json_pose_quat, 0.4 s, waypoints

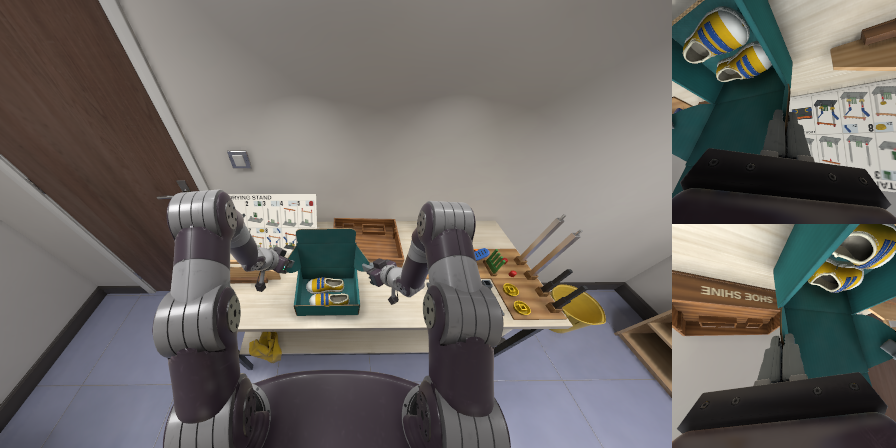R 532 -117 179, 66 43 -61, -55 83 -1, 6. L 536 180 197, 49 -29 -82, 52 85 1, 7. Base. Camera 42 0 898, 71 0 -71, 0 -100 0
{"right": {"position": [0.532, -0.117, 0.179], "rotation": [0.424, -0.261, 0.858, 0.123], "gripper": 0.006}, "left": {"position": [0.536, 0.180, 0.197], "rotation": [0.289, 0.259, 0.919, -0.075], "gripper": 0.007}, "base": [0.000, 0.000, 0.000]}

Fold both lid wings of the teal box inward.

{"right": {"position": [0.518, -0.096, 0.174], "rotation": [0.463, -0.107, 0.879, 0.044], "gripper": 0.005}, "left": {"position": [0.522, 0.160, 0.191], "rotation": [0.323, 0.096, 0.941, -0.025], "gripper": 0.004}}
